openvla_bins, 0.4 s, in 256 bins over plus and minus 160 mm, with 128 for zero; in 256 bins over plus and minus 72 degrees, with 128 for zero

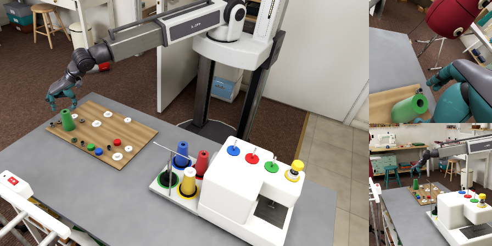R -500 -69 1068, -7 76 65, -98 6 -18, 60, tips 15 10 122, 24 85 123, 7 85 123, -9 32 78, -18 32 70. Base. Camera 798, 6 -76 -65

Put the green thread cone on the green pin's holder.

126 144 140 128 128 128 150 128 130 128 128 127 128 128 126 128 128 128 128 128 128 128 128 128 128
